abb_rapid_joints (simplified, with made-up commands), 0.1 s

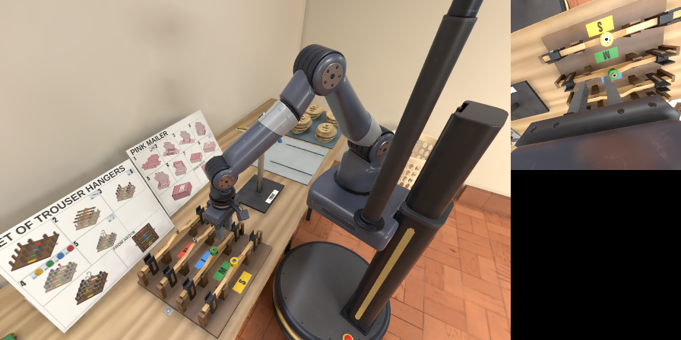R joints -70 51 76 0 52 55, 234 490 158, 0 1 -100, -27 96 1, 32. Torso joints 544. Base. Camera -172 795 776, 55 -58 -60, -71 -70 4
MoveAbsJ [-70.4,51.5,75.6,0.1,52.3,54.7], v10, fine, tool0;
g_MoveTo 32.0;
Set_torso [543.8];
Set_base [0.0,0.0,0.0];

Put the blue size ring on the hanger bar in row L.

MoveAbsJ [-67.8,43.1,88.3,0.1,48.3,52.2], v600, fine, tool0;
